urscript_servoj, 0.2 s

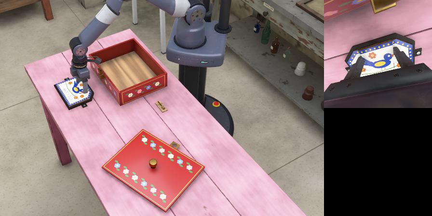R joints 56 63 66 1 45 -8, 378 -474 29, 6 -7 -100, 75 66 0, 78. Torso joints 545. Base. Camera 1728 186 1363, -68 -14 -72, -19 98 -1
servoj([0.9840, 1.1064, 1.1605, 0.0160, 0.7860, -0.1475])
rq_move(75)
set_torso([0.545])
set_base([0.000, 0.000, 0.0000])

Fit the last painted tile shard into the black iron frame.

servoj([0.9850, 1.1092, 1.1610, 0.0164, 0.7836, -0.1489])
rq_move(40)
